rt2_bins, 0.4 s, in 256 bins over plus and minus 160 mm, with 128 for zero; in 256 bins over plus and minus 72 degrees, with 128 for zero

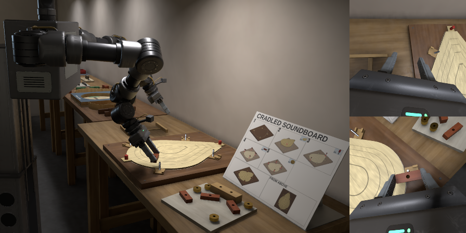R 466 -99 91, 61 -11 -79, -18 -98 0, 65. L 531 401 154, 60 8 -80, 13 -99 0, 56. Base. Camera 449 -1391 593, 7 96 -26, 100 -6 4

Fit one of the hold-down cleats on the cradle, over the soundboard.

0 142 125 126 128 128 128 128 128 128 128 128 128 128 126 128 128 128
